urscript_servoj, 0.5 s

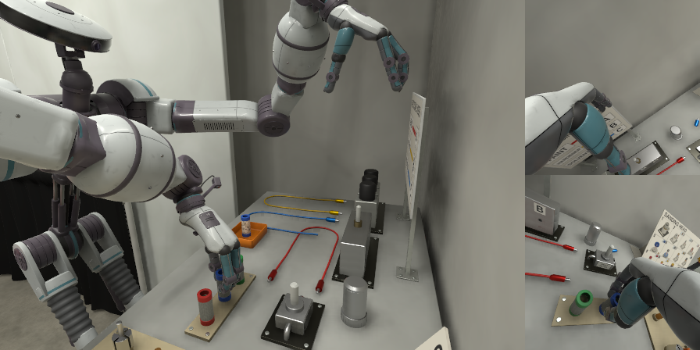R joints 128 28 -122 129 -128 85 -50, 579 -36 925, 0 0 -100, 94 -35 0, 20, tips 22 38 153, 30 79 154, 5 77 154. L joints 107 32 -39 90 51 -109 35, 819 204 1333, 0 0 -100, -100 0 0, 119, tips 22 14 152, 30 -130 154, 6 -130 154. Torso joints 464. Base. Camera 940 -489 1334, -46 84 -29, 88 47 -4
servoj([2.2362, 0.4867, -2.1208, 2.2597, -2.2413, 1.4803, -0.8806]) # right
rq_move(213) # right
set_thumb([0.022, 0.038, 0.153]) # right
set_index([0.030, 0.079, 0.154]) # right
set_middle([0.005, 0.077, 0.154]) # right
servoj([1.8718, 0.5563, -0.6869, 1.5750, 0.8932, -1.8973, 0.6044]) # left
rq_move(0) # left
set_thumb([0.022, 0.014, 0.152]) # left
set_index([0.030, -0.130, 0.154]) # left
set_middle([0.006, -0.130, 0.154]) # left
set_torso([0.464])
set_base([0.000, 0.000, 0.0000])

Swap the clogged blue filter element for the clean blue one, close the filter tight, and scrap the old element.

servoj([2.3733, 0.5537, -2.0756, 2.2792, -2.1554, 1.3817, -1.0997]) # right
rq_move(245) # right
set_thumb([0.023, 0.049, 0.150]) # right
set_index([0.030, 0.072, 0.152]) # right
set_middle([0.006, 0.073, 0.153]) # right
servoj([1.8795, 0.5547, -0.6860, 1.5728, 0.8935, -1.9004, 0.6032]) # left
set_torso([0.462])
set_base([0.000, 0.000, -0.0001])
